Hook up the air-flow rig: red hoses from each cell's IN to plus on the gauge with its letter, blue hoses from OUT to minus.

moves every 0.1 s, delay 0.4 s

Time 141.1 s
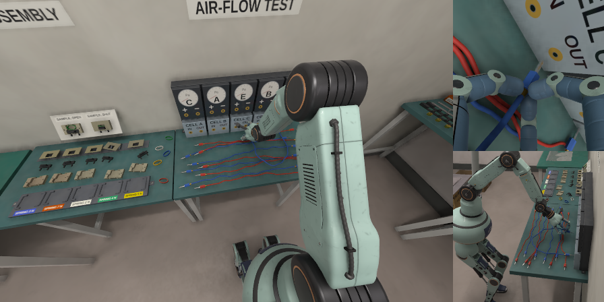C554 R533659405489573567579465551007t500486633i508504630m490506633e544539318 E490554

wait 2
R500502500506499500500
R500504501512499499500
R500503501515499498500
R499502501516499497500
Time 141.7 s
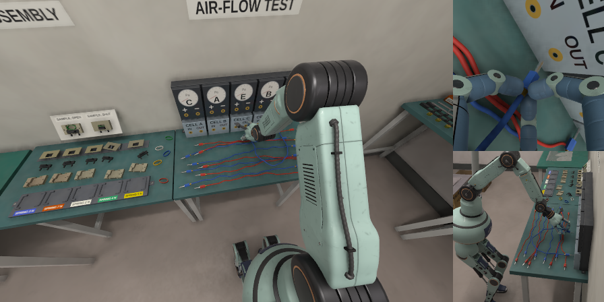C554 R533659405489573567579466551007t500486633i508504630m490506633e543539318 E490554

R499502501516499496500t500506496i495497497
R500502503515499495500
R500500504510500496500
R499500504t500507496i494497497m508495494
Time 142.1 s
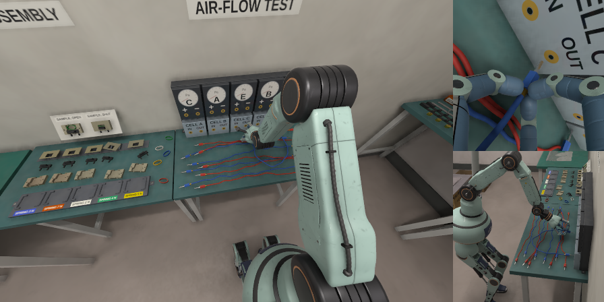C554 R533660406489561578578456545007t500486633i508504630m490506633e543542320 E490554

R499500504t500506496i495497497
R499500505
hold
hold
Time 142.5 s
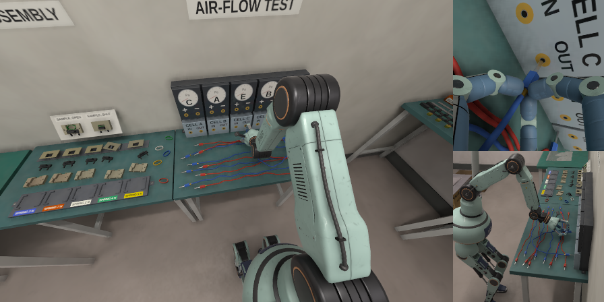C554 R532660407491547588574444537007t500486633i508504630m490506633e541548324 E490554

hold
R499500502504499497500
R499500503508498494500
R499500503509499493500
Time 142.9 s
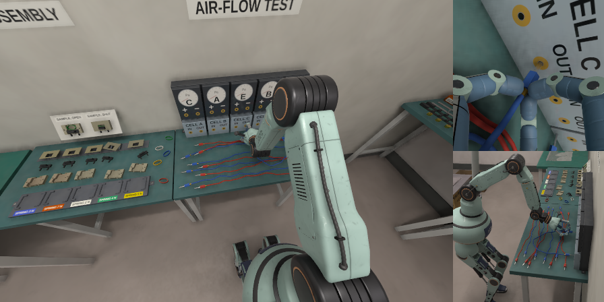C554 R532660409491547588574444537007t500486633i508504631m490506633e541549324 E490554

R499501503509499493500
R499500503506499495500
R500500503
Rt500507496i494497497m509495494
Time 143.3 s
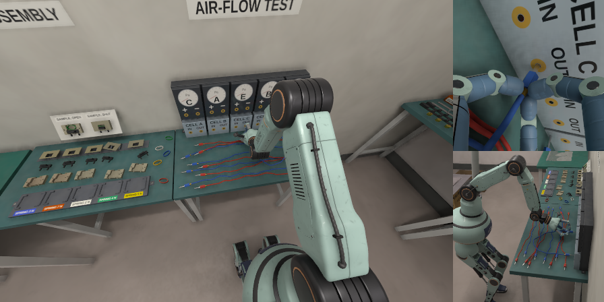C554 R532659410492541591570438534007t500486633i507504631m490506633e540551325 E490554

Rt500508495i493496496m510494493
Rt500509495i492496495m511494492
hold
Rt500510493i490495493m512493490
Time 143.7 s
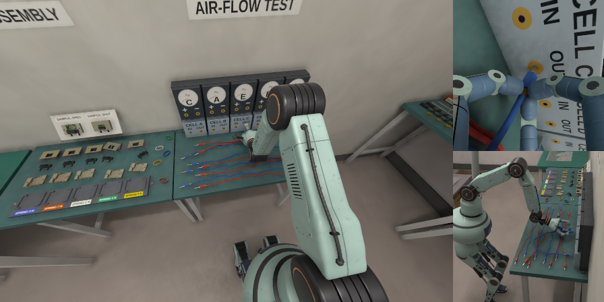C554 R531659411494535593566432530007t500485633i507504631m490506633e539555327 E490554

R500500503t500514490i486492488m517490485
Ri485491488m518489485
R499500505t500515490
R499500506
R499500507
R499500506
R500499505
hold
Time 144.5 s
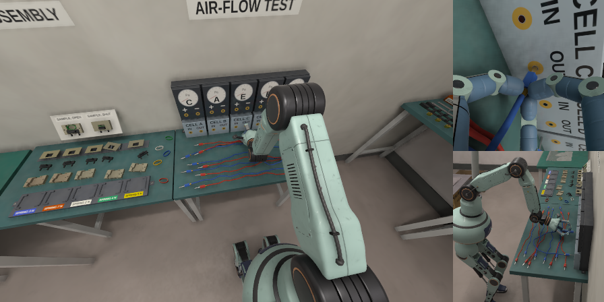C554 R531660411494535593566432530007t500486633i507504631m490506633e539555327 E490554

hold
hold
R500500501
hold
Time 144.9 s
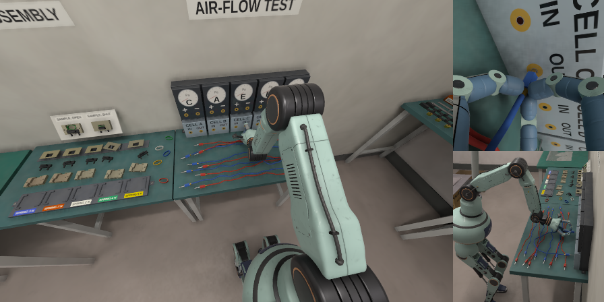C554 R531660412494535593566432530007t500486634i507504631m490506633e539555327 E490554

R500501501t500515489i484491487m519489484
hold
R500500500
hold
hold
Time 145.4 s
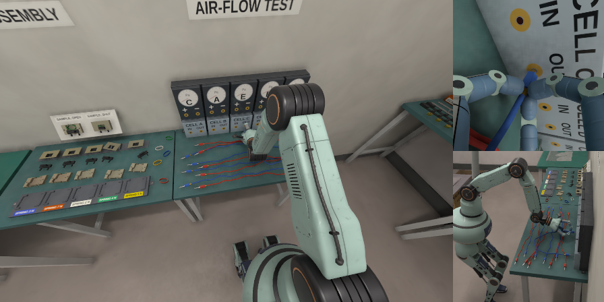C554 R531660412494535593566432530007t500486634i507504631m490506634e539555327 E490554

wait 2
R500500501t500514490i486492488m517490485
R500500503t500507494i495497495m508495492
R499500504t500498498i506503500m497501497
R499499504t500495499i510506501m493503499
Rt500494500i511506503m492504500
Rt500494500i507504502
Rt500497500m498502501
Rt500499500
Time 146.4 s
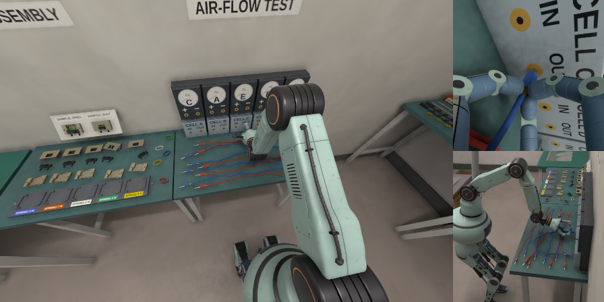C554 R531660413494535593566432530007t500486633i507504630m490507633e539555327 E490554

R501501499501500500500t500501500m501500500
R501501498502500499500
R501501497502500498500
R501501494501500497500
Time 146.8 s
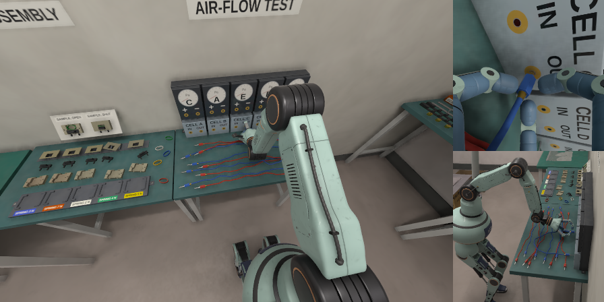C554 R531659413494535593567432530024t500479632i517510633m482510633e539555327 E490554

R501501494
hold
hold
Rt500505500i495498500m504497500
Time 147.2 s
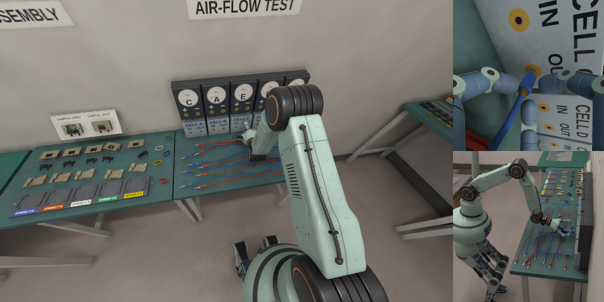C554 R531660412494533594566430529024t500480632i517510633m483510633e539556328 E490554

hold
Ri496498500m504497500
Rt500504500i496497500m505497500
Rt500504500i496497500m505497500
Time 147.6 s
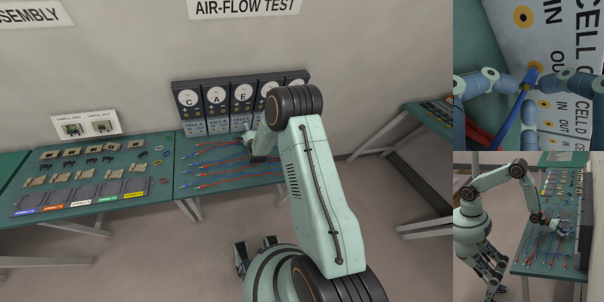C554 R532660411495533594564429529024t500480632i517510633m483510633e538556328 E490554

Ri496497500m505497500
Rt500504500i495497499m505497499
R500500500t500504500i495497499m505497499
Rt500505500i495498500m505497499
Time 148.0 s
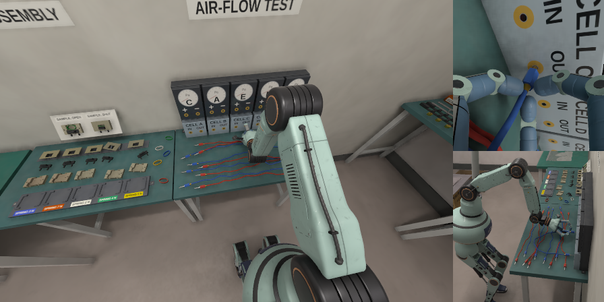C554 R532660411495533594564429529012t500486632i512507633m488507633e538556328 E490554

Rt500499500i498499500m501499499
Rt500505497i495497496m507496495
hold
Ri495497496
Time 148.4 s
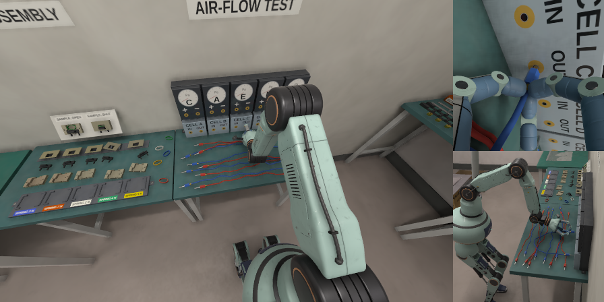C554 R532660411495533594564429529004t500489633i507504633m491505634e538556328 E490554

hold
R500500502
R500500504
R499500507
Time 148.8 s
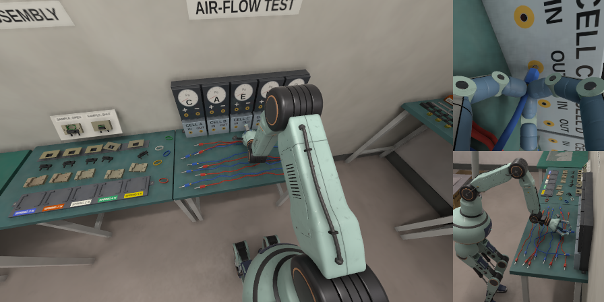C554 R532660411495533594564429529003t500489633i507504632m491505634e538556328 E490554

R498501510
R498501513
R497500515
R497499517i495497498m508495496
R497500517t500506497i494497497m509495495
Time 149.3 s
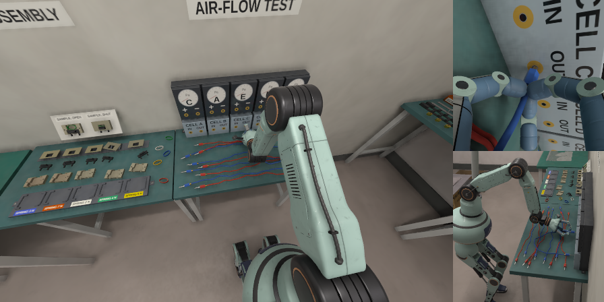C554 R532660412495533594564429529003t500489633i506503631m491505633e538556328 E490554

R498500515m510495495
R498500515t500507497i493496497m511495495
R498500515t500508497i492496497m511494494
hold
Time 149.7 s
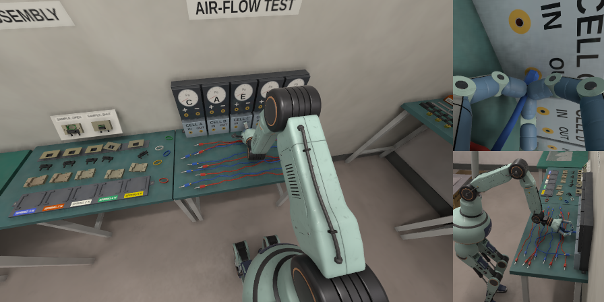C554 R531660415495534594564429529003t500489632i506503631m491505633e538557329 E490554

Rt500509496i491495496m513494493
R498500514
R498500511t500510495i490495494m514493492
R499500508t500511495i489494494m515493491
R499500505t500511494i489494493m515492490
R500500501501500500500t500510495i489494494m515493491
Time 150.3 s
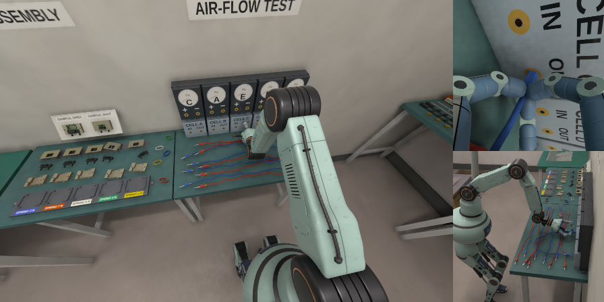C554 R531660416495534594564429529003t500488632i506503630m490504632e538557329 E490554

R501500498t500509495i491495495m513493492
R501500496t500508496i492496495m511494493
R501500496t500507496i493497496m510495494
Rt500506496i495498496m509496494
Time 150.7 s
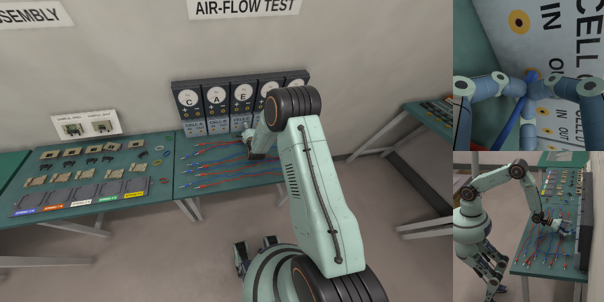C554 R531660415495533594564429529003t500489633i506503631m490505633e538557328 E490554

R501501497t500502497i500500498m504498496
Rt500494499i507504500m497502498
R501500498t500490499i513507501m491505498
Rt500490499i513507502m490505499
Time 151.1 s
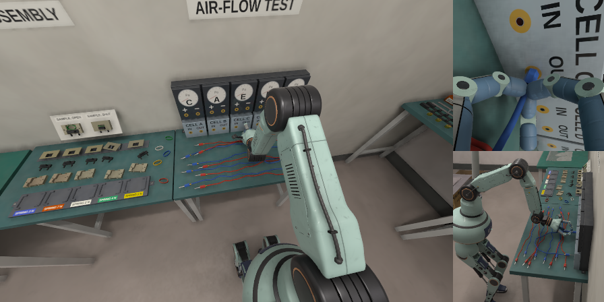C554 R531660413495533594564429528002t500489634i505503632m491505634e538557328 E490554

Ri509505501
R500500500m496502501
Ri501501500m499501500
hold
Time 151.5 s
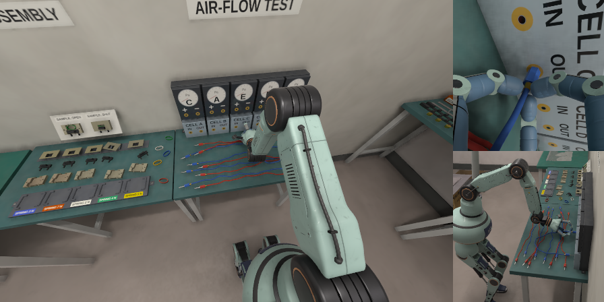C554 R531660413495533594564429528015t500483633i513507632m487507632e538557328 E490554

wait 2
R500498498
R500497497
R500497498
hold
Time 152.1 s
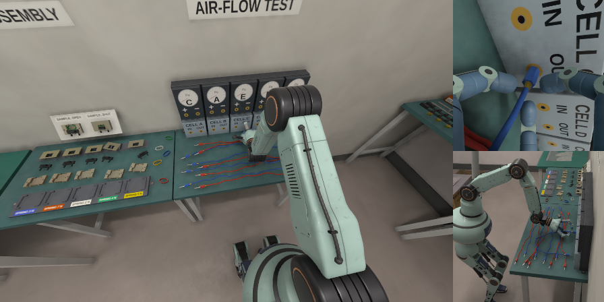C554 R531660413495533594564429528027t500478633i519511632m481511633e538556328 E490554

hold
hold
R501491496
R502480492501499500500
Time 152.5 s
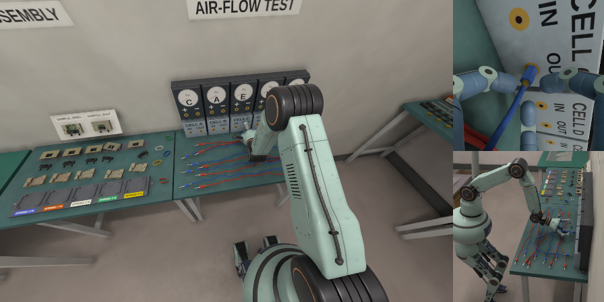C554 R531659412495533594564429528027t500478633i519511632m481511633e538555327 E490554

R503470486501497502500
R503468479499493504500
R501477469496489506500
R497488460494486507500
R495494459493485508500
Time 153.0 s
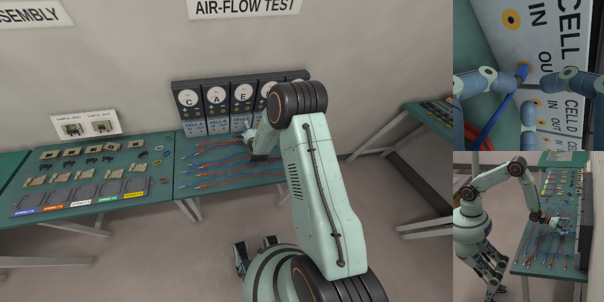C554 R532655410494532594564429528027t500478633i519511632m481511633e539552325 E490554

R493497463492484508500
R490498469492484508500
R486499473493483508500
R482499478494482507500
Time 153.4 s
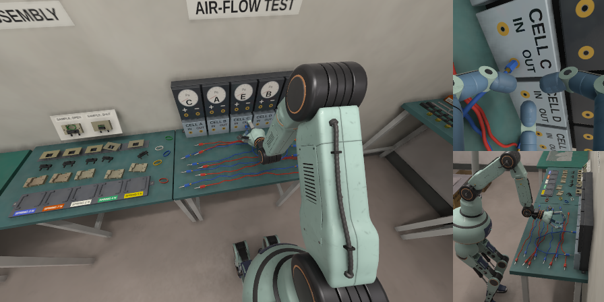C554 R531645397478536591564435541027t500478633i519511632m481511633e545539318 E490554

R480500482494482507500
R478500486495482506500
R477500489496481505500
R478500493496481503500
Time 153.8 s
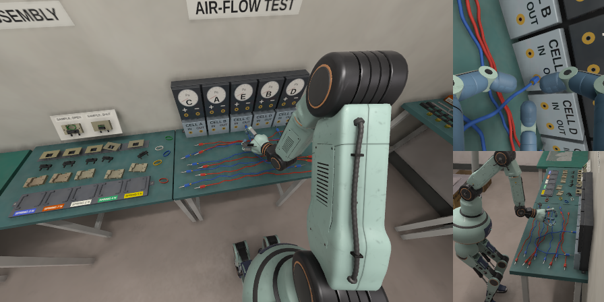C554 R527644383454541579559448561027t500478633i519511632m481511633e552534314 E490554

R478500494496481502500
R478500495498481501500
R478500497499481500500
R478500498499481499500
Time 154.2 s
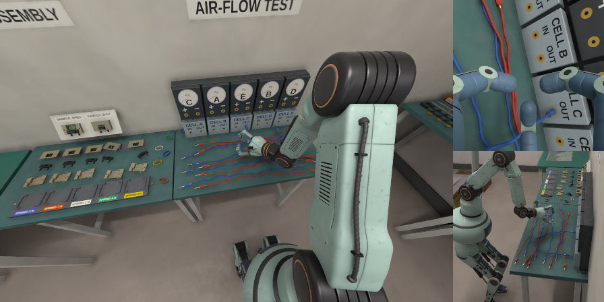C554 R517643376432541561545457578027t500478633i519511632m481511633e554534314 E490554

R478500498499481498500
R479500499500481497500
R479500499500481496500
R479500499501482495500
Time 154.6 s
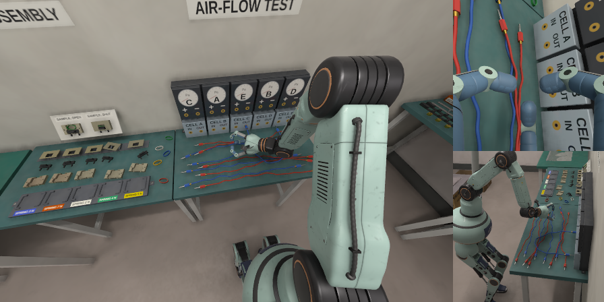C554 R507643373418542539521460589027t500478633i519511632m481511633e554537316 E490554

R479500499502483494500
R478500500502483493500
R478500501503482492500
R478500502504483492500
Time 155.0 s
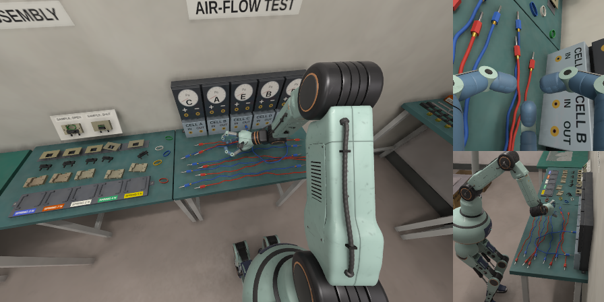C554 R497644372413546514494461592027t500478633i519511632m481511633e550540319 E490554

R477501503504484492500
R477502506505485492500
R477503509506485491500
R476507511507486490500
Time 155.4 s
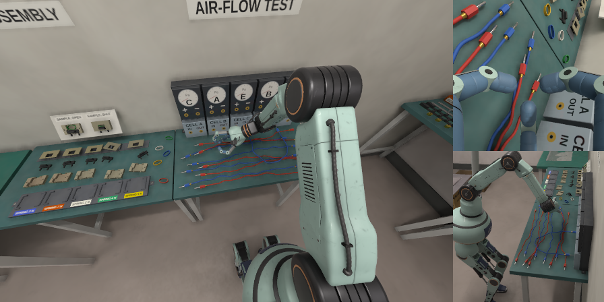C554 R488644371417555493466460585027t500478633i519511632m481511633e544542320 E490554

R478513511507487490500
R483520508505489489500
R489525504503491490500
R493525500501494494500
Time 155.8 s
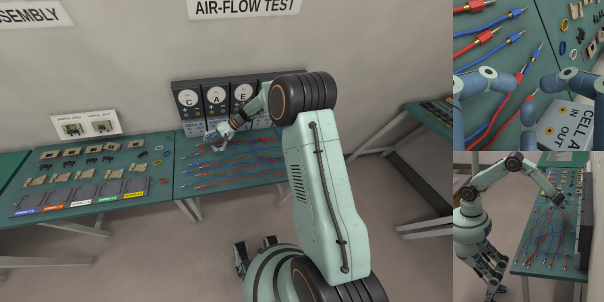C554 R478645374428566479442460571027t500478633i519511632m481511633e536547322 E490554

R496520499499498497500
R498511499
hold
hold
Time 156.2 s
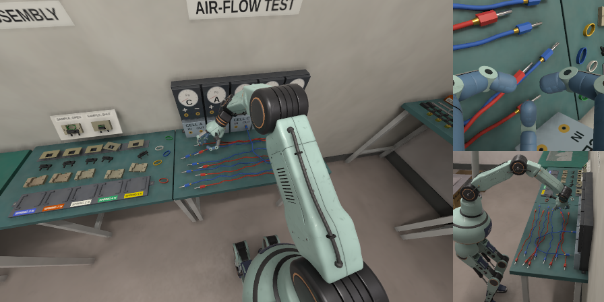C554 R471653377444578473425465557027t500478633i519511632m481511633e528556325 E490554

hold
R496504502501499500500t500502499i498499499m502499499
R491509503t500504498i495498497m505497497
R488513503501498500500t500502499i499499499m502499499
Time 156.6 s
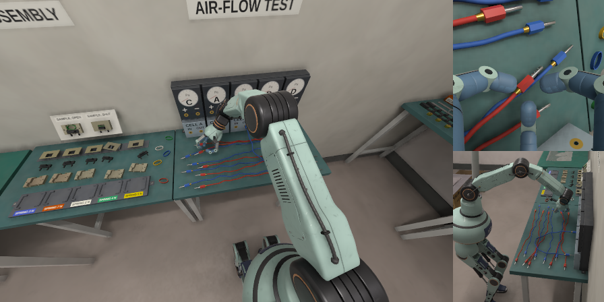C554 R470659377446579472423468556027t500478633i519511632m481511633e526560327 E490554

R488515503t500503499i497498498m503498498
R492514503t500498502i502501502m498501502
R497514502t500501500i499499500m501499500
R499513500499500500500t500499501i501501502m499501502
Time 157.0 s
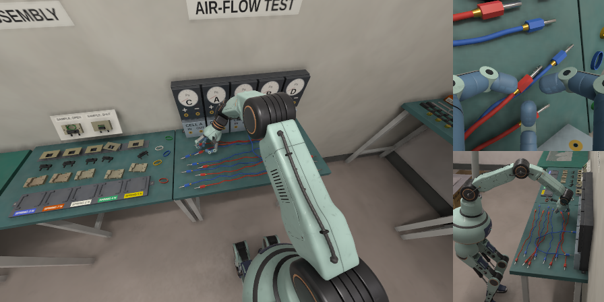C554 R468660377446580472423468555024t500480632i517510632m483510632e525562327 E490554

R500510500
R500507500m497501502
Rt500505500i496498500m501497502
Ri496498500
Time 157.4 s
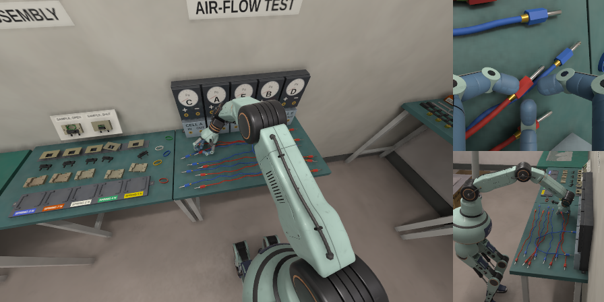C554 R465667378447580471422467554022t500480632i516509631m484509632e523568329 E490554

Rt500505500i496497500m501497502
Rt500499500i496497500m496499501
Ri496497501
Ri496498500
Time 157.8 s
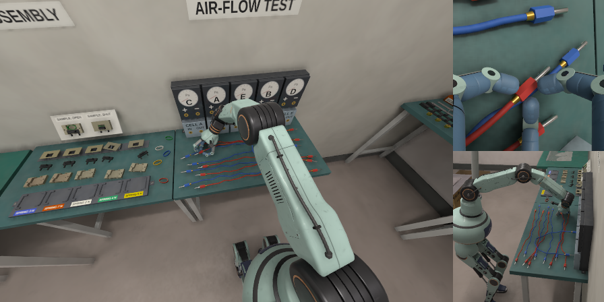C554 R464668379447580472422467553019t500481632i516509632m489509631e522570329 E490554

Ri495498500
R500504500t500501500i499500499m498498501
Rt500503499i497498497m501497499
Rt500504498i495498496m503496498
